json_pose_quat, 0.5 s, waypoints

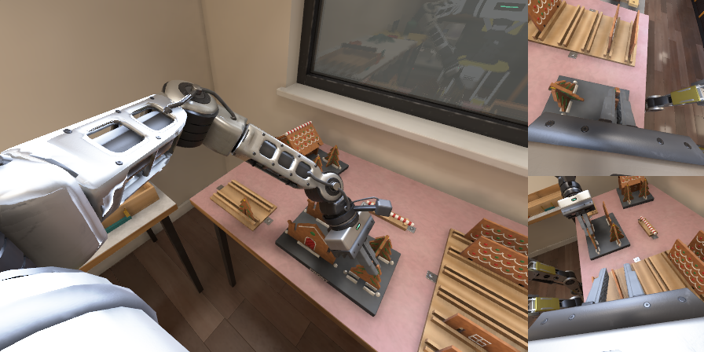R 426 -296 183, 28 77 -57, 94 -34 0, 28. L 418 -47 102, -12 -70 -70, -99 16 1, 6. Base. Camera 112 42 565, 63 38 -68, 51 -86 0
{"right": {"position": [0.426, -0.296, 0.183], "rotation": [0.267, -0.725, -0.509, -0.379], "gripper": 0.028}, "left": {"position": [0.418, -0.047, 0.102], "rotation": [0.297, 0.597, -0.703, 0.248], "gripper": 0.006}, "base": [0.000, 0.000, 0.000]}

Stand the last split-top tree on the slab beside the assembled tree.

{"right": {"position": [0.426, -0.296, 0.184]}, "left": {"position": [0.417, -0.047, 0.092], "rotation": [0.295, 0.594, -0.706, 0.248], "gripper": 0.000}}
